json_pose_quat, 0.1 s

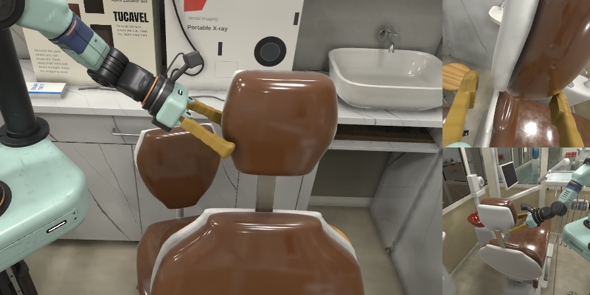R 227 380 1245, 67 55 -50, 70 -69 17, 100. Camera 618 -47 1678, -53 57 -63, 71 71 5
{"arm": {"position": [0.227, 0.380, 1.245], "rotation": [0.124, -0.782, -0.373, -0.485], "gripper": 0.100}}

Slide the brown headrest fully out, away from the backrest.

{"arm": {"position": [0.197, 0.354, 1.269], "rotation": [0.123, -0.782, -0.372, -0.485]}}
